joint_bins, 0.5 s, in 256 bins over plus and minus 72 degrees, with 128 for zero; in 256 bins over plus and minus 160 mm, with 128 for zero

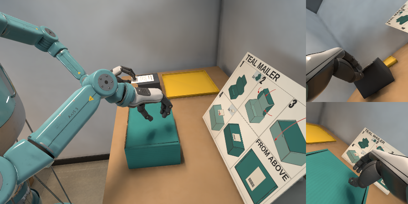R joints 46 19 -48 92 13 -63 51, 595 -62 143, 21 21 -95, 97 6 23, 27, tips 15 25 124, 22 67 126, 5 67 126. L joints 46 57 -94 84 -68 -62 147, 553 375 80, 83 4 -56, -56 -3 -83, 6, tips 15 -36 124, 21 -58 125, 4 -56 125. Torso joints 354. Base. Camera 516 -589 512, 11 85 -52, 98 -19 -9

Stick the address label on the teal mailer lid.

138 133 129 115 150 138 107 59 128 130 128 128 127 128 128 127 127 128 128 128 128 128 128 128 0 129 121 125 128 133 126 129 131 127 128 128 128 128
